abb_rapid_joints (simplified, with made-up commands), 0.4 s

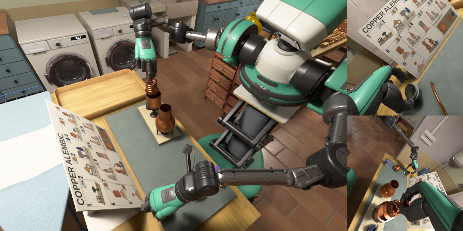R joints 56 76 -14 106 110 -90 -35, 465 -326 276, 2 0 -100, 46 89 1, 5, tips 16 36 124, 23 56 125, 7 57 125, -10 43 56, -22 42 51. L joints 94 22 -85 64 73 -51 14, 705 43 88, 0 -1 -100, -87 50 0, 54, tips 15 -12 125, 24 -81 125, 6 -81 125, -10 -40 66, -21 -39 59. Torso joints 156. Camera 818 180 694, -48 -49 -73, -75 66 5
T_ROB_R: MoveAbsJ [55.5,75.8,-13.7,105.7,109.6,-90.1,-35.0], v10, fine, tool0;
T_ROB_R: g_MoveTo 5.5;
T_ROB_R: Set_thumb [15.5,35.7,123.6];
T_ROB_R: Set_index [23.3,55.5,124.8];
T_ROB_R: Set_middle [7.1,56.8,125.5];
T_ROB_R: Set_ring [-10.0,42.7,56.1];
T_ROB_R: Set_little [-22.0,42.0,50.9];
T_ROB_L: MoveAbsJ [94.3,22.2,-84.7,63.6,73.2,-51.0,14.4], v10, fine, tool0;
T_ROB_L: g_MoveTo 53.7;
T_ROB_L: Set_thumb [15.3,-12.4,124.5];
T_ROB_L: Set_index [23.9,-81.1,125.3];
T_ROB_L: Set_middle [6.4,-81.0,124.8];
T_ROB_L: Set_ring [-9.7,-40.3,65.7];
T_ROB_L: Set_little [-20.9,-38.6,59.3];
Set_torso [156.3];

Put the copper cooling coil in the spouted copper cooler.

T_ROB_R: MoveAbsJ [49.5,78.7,-11.3,106.2,113.7,-88.8,-40.7], v60, fine, tool0;
T_ROB_R: g_MoveTo 0.0;
T_ROB_R: Set_thumb [15.6,53.1,117.2];
T_ROB_R: Set_index [21.6,47.7,121.8];
T_ROB_R: Set_middle [5.8,46.1,120.1];
T_ROB_R: Set_ring [-9.9,42.3,56.0];
T_ROB_R: Set_little [-21.6,41.9,50.7];
T_ROB_L: MoveAbsJ [94.3,22.2,-84.8,63.7,73.1,-51.0,14.5], v10, fine, tool0;
T_ROB_L: g_MoveTo 53.8;
T_ROB_L: Set_thumb [15.4,-12.4,124.6];
T_ROB_L: Set_index [23.8,-81.3,125.3];
T_ROB_L: Set_middle [6.1,-81.6,125.1];
T_ROB_L: Set_ring [-9.8,-40.6,66.4];
T_ROB_L: Set_little [-20.6,-38.6,59.3];
